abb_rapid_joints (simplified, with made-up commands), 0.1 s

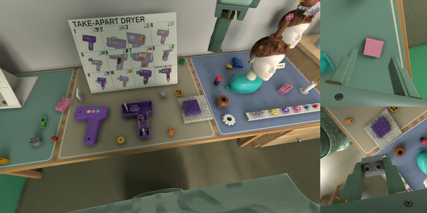R joints 124 43 -91 110 155 -123 45, 437 -181 352, 0 0 -100, 91 -41 0, 31. L joints 89 85 -107 74 118 -75 -110, 380 637 52, 0 0 -100, -88 47 0, 50. Torso joints 284. Base. Head -9 57. Camera 157 -10 545, 53 -8 -84, -15 -99 0
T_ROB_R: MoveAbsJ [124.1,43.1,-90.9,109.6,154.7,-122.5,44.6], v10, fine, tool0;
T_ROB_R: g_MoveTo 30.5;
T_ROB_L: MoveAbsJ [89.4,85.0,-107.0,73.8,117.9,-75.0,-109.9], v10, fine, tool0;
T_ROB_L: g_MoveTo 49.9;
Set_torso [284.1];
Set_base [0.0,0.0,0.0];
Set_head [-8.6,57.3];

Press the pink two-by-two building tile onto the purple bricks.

T_ROB_R: g_MoveTo 0.0;
T_ROB_L: MoveAbsJ [87.6,83.6,-107.6,72.4,118.1,-72.3,-110.9], v80, fine, tool0;
Set_base [-0.1,0.1,0.0];
